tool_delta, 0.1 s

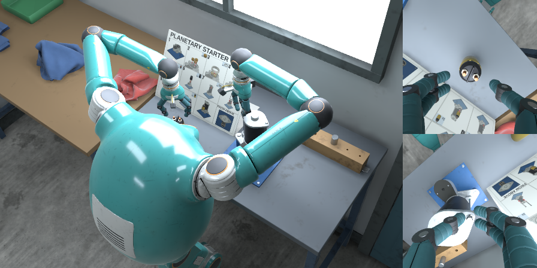R 51 1228 1099, 0 100 0, -33 0 94, 14, tips 0 -16 146, 12 14 146, -12 15 147. L -202 1344 1205, 0 100 1, -100 0 -3, 62, tips 0 40 146, 12 -39 147, -12 -39 147. Base. Camera 1465, -6 78 63, 100 8 0

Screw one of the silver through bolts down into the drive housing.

R499498501500500441500t500500500i500500500m500500500 L500500501500500500501t500500500i500500500m500499500 B500500500
